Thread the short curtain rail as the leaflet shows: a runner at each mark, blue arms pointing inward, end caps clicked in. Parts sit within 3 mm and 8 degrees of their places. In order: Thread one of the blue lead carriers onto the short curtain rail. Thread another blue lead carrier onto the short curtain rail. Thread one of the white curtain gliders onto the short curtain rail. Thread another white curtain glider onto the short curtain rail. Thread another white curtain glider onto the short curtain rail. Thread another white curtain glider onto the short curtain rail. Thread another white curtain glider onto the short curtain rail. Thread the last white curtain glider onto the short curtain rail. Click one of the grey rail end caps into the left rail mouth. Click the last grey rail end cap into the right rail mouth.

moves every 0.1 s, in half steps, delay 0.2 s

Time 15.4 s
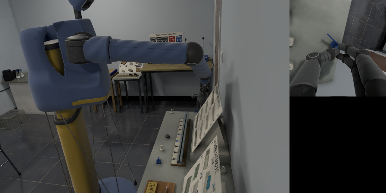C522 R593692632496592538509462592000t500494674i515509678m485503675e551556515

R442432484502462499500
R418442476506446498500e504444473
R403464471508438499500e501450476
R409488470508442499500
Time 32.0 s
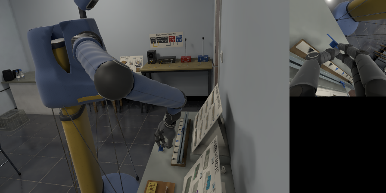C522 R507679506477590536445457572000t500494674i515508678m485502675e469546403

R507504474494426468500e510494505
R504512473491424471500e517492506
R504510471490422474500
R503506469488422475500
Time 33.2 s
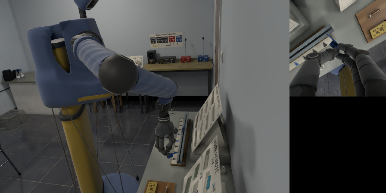C522 R511677484501600490426494433000t500494674i515508678m485502675e473543404

R512490463470424505500
R516492464468424510500
R517494466466426513500
R521498471465428515500e560504533
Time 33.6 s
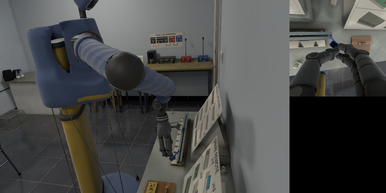C522 R514675475510596474473477406000t500494674i515508678m485502675e478542407

R523502472466432517500e562502538
R524508478468442517500e567504541
R517514487473456514500e565504541
R509518496483472511500e547508533
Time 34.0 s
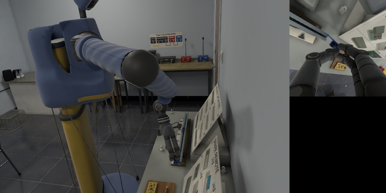C522 R519675468517589458525455414000t500494674i515508678m485502675e490542413

R505518502491486505500e528506522
R500512504496494501500e509510507
hold
hold
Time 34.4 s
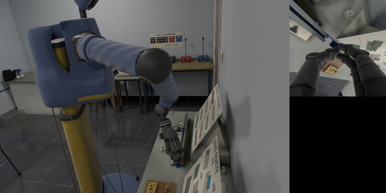C522 R521679467519586452543449425000t500494674i515508678m485502675e501543421

R499496503
hold
hold
hold
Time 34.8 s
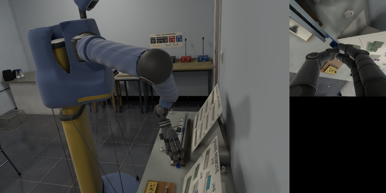C522 R521680467519586452543449426000t500494674i515508678m485502675e502544421

R499496503
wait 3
R498504518497504499500e533498524
R501508530496506500500e564494550
R505506530e555494550
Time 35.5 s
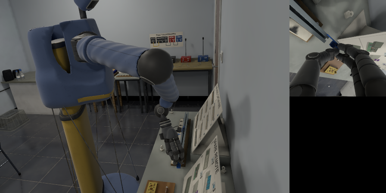C522 R522680467519586452543449426000t500494674i515508678m485502675e502544421

R503500520
R498496511
R496496506
R498496505
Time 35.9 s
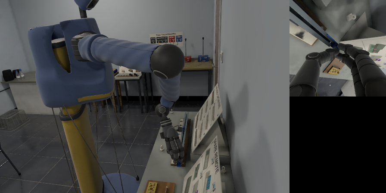C522 R523681472518585450541447426000t500494674i515508678m485502675e513543431

hold
hold
R500498504
R498500505
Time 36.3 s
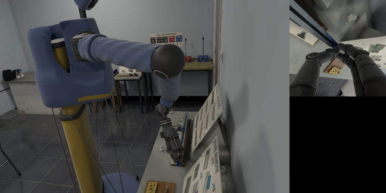C522 R522681472518585450541448426000t500494674i515508678m485502675e514543431

hold
R497498503504500499500
R498496501507500497500
R498496501509500496500
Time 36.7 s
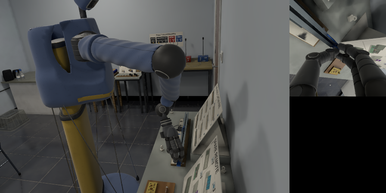C522 R523682473518585450541448426000t500494674i515508678m485502675e514543432

R498498501509500496500
hold
hold
hold
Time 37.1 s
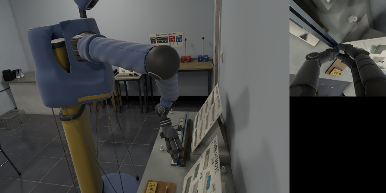C522 R523682473520587455540451423000t500494674i515508678m485502675e507542426

R497496503
R497496503502500499500
R497498503504500499500
R497498503506500498500
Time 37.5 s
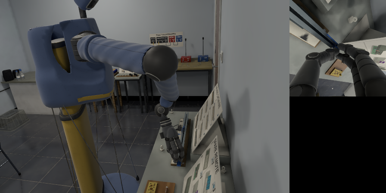C522 R523682473520588456540452422000t500494674i515508678m485502675e506542425

R498498507506500498500
R500498511
R501498515
R502498516e510498509
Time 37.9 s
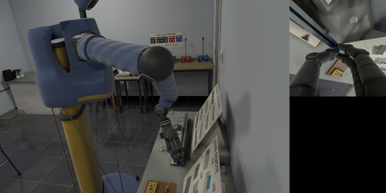C522 R523682473521589459540454421000t500494674i515508678m485502675e503542422

R502498516
R503498518
R503498525494500502500
R505498530488500502500
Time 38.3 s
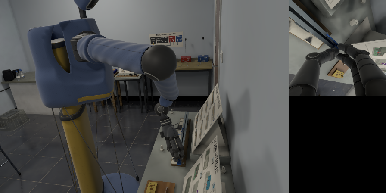C522 R524682476521589459540454421000t500494674i515508678m485502675e506542424

R509498540486500503500e587508587
R510496543486500503500e596488600
R511496551e595472614
R515496561494502502500e583468610
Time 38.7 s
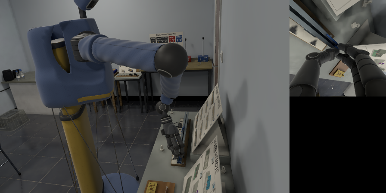C522 R525682481520587454541450423000t500494674i515508678m485502675e519543437

R517496566e573470607
R518496570e565470608
R517500573e550488592
R519496572e535500570
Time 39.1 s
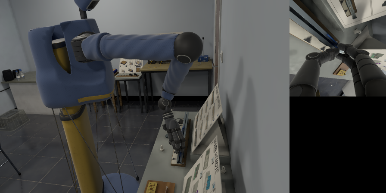C522 R528681493518585450541447425000t500494674i515508678m485502675e537536461

R518496570e535490579
R518498570e537478595
R519498572e530484585
R519496572e521496565
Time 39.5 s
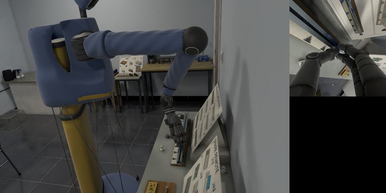C522 R532681507518585450541447425000t500494674i515508678m485502675e547534481

R518498570
R518500570
R516496564e514496565
R515498556e514478576
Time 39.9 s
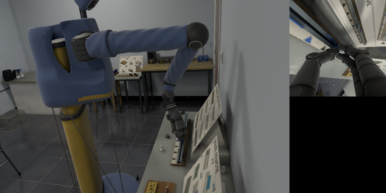C522 R536682522518585450541447426000t500494674i515508678m485502675e553532498

R513498544e510478558
R507498529e505488535
R503498514e501498508
hold
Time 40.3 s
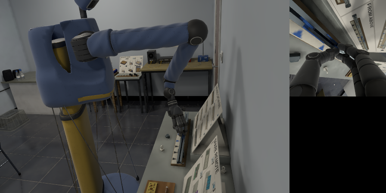C522 R539681534518585450541447426000t500494674i515508678m485502675e555529513

hold
hold
hold
hold
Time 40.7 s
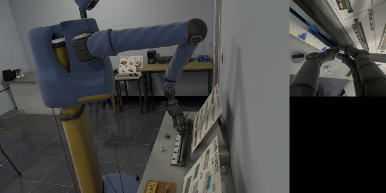C522 R539681536518585450541448425000t500494674i515508678m485502675e556529515

R498496501
Rt500516492i500484493m500489495
Rt500505498i500495498m500496499
Rt500499500i500501500m500501500
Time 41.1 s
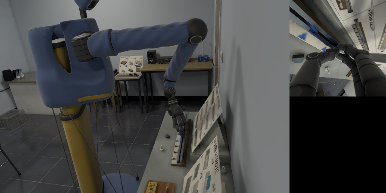C522 R539681536518585450541448425000t500494674i515508678m485502675e556529515

R498498501t500498500i500502500m500502500
Rt500497499i500503499m500503499
Rt500496500i500504500m500504500
Rt500492501i500509499m500511501
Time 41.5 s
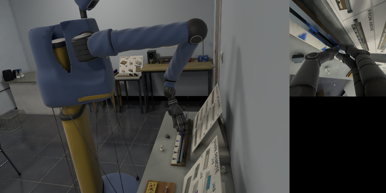C522 R540681535518585450541448425000t500492674i515511678m485504675e556529515

Rt500491502i500509500m500511502
Rt500493502i500505500m500510502
Rt500493503m500506502
R498496501t500491502i500501500m500505501
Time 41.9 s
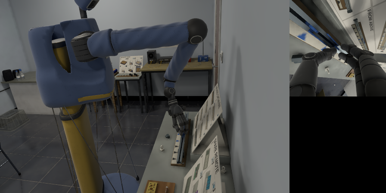C522 R540681535518585450541447425009t500485674i515519678m485514676e556529515

R498488501t500490503
R496476501t500489502
R496464501t500492502
R499458503t500499500
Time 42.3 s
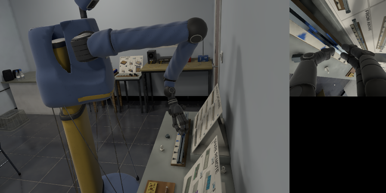C522 R540680535518585450541447425019t500478677i515520678m485520678e555528514

R499464503t500503499
R497476503t500504499
R499488503
Rt500502500
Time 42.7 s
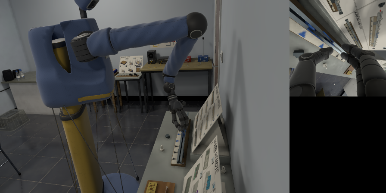C522 R539673535518585450541448425022t500476677i515520678m485520678e555522513

hold
hold
R489490498502506499500
R476484492506514500500
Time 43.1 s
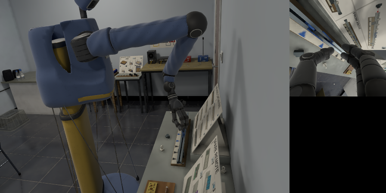C522 R540672535518585450541448425020t500478677i515520678m485520678e554521513

R452492482513530499500
R431508471516546502500e481508405
R418520465517556504500e474524394
R414522465516560507500e468526382
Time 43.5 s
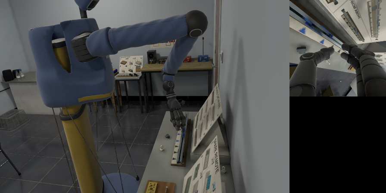C522 R533671533511588453528452417020t500478677i515520678m485520678e553520506

R414524466512562508500
R419522467507560508500
R430526473505550509500
R445526478503540507500e464544417
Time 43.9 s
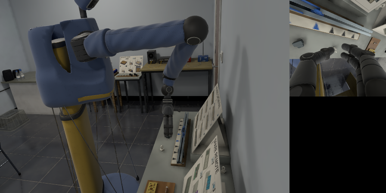C522 R515676525489592462492461408020t500478677i515520678m485520678e548525484

R466524489502524506500e469554435
R483520496501512502500e480546454
R494512500e489526476
R496502501
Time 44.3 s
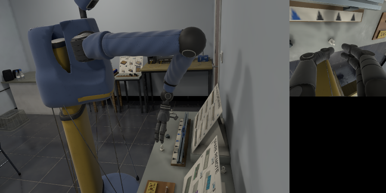C522 R505682521476592469471462412020t500478677i515520678m485520678e541534468

hold
hold
R498498501
hold
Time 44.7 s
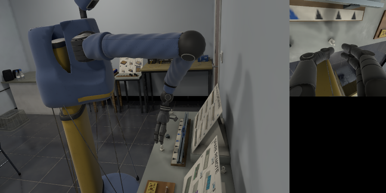C522 R505683521476592469470462412020t500478677i515520678m485520678e540537466

R498498501
R498498501
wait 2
R497504503
R498514507501498502500
R497524510
R499528509
